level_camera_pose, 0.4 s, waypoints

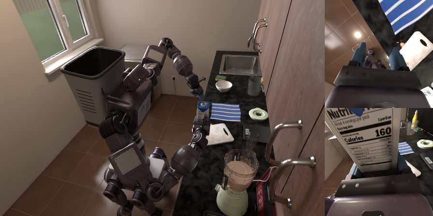R 178 803 935, 24 -2 97, 97 1 -24, 67. L 215 875 1313, 32 94 11, 50 -7 -87, 60. Camera 1054, -5 59 80, 100 8 0
R545701484524498597597501476067 L554719578532594511550493413060

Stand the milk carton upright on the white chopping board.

R569721510522499597597501478058
